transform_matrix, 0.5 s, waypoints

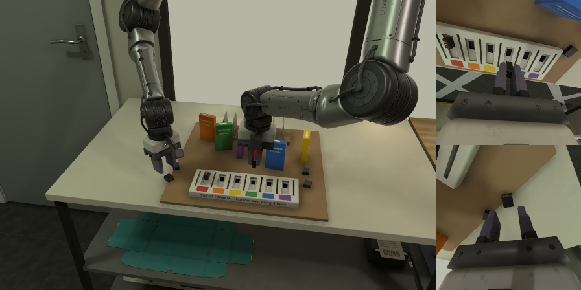R 257 -238 56, -1 1 -100, 98 -18 -1, 36. L 148 5 112, 1 -2 -100, -43 90 -3, 11. Base. Camera 887 405 692, -69 -49 -54, -57 82 -1
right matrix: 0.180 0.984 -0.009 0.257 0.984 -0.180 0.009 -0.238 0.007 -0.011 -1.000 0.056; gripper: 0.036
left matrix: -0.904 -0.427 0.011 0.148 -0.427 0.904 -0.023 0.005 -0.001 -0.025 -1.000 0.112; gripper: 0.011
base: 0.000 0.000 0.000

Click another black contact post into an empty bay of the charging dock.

right matrix: 0.185 0.983 -0.007 0.256 0.983 -0.185 0.002 -0.241 0.000 -0.007 -1.000 0.048
left matrix: -0.904 -0.428 0.005 0.148 -0.428 0.904 -0.014 0.005 0.002 -0.015 -1.000 0.110; gripper: 0.000
